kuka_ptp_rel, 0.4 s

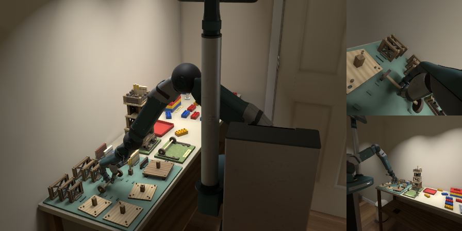R joints -82 50 97 -6 2, 127 625 46, -2 3 -100, 17 99 2, 3, tips 15 38 124, 21 57 125, 4 56 125. Torso joints 676. Base. Camera -966 6 931, 86 26 -44, 28 -96 -3

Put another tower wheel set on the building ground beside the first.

PTP_REL {A1 -0.51, A2 -8.87, A3 8.19, A4 0.62, A5 0.02}
GRIP(0.0)
